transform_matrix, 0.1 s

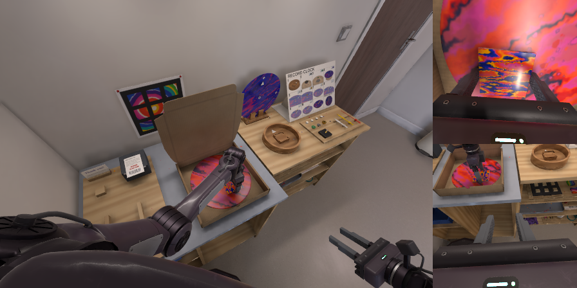R 368 -289 1002, 58 58 -57, 71 -71 0, 38. L 551 75 818, 0 0 -100, 73 69 0, 89. Base. Head 17 49. Camera 129 20 1580, 63 20 -75, 30 -95 0
right matrix: 0.406 0.707 0.579 0.368 0.407 -0.707 0.579 -0.289 0.819 0.001 -0.574 1.002; gripper: 0.038
left matrix: -0.688 0.726 0.000 0.551 0.726 0.688 0.000 0.075 0.000 0.000 -1.000 0.818; gripper: 0.089
base: 0.000 0.000 0.000
head: 0.301 0.851

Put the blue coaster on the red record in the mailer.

right matrix: 0.406 0.707 0.579 0.368 0.408 -0.707 0.578 -0.288 0.818 0.001 -0.575 1.002
left matrix: -0.688 0.726 0.000 0.551 0.726 0.688 0.001 0.075 0.000 0.001 -1.000 0.818; gripper: 0.104
